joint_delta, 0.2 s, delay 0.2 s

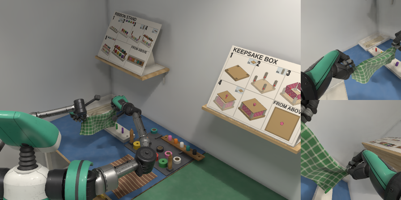R joints 99 56 -68 75 118 -28 -46, 768 -257 226, 63 29 -72, 53 52 67, 0, tips 16 42 123, 21 53 126, 4 52 124, -13 47 122, -28 49 110. L joints 125 -3 -86 72 54 -99 111, 632 -109 234, 33 -15 -93, -78 -60 -18, 0, tips 15 -45 122, 23 -57 126, 3 -55 125, -13 -50 122, -28 -52 109. Torso joints 114. Base. Camera -888 -489 1165, 88 1 -47, 2 -100 1

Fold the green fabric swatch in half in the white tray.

R489483537433537465424500t501513495i499489496m500497499r500500500l500500500 L519430477393514541478500t504476487i496518492m501509496r500500500l500500500 B500500500
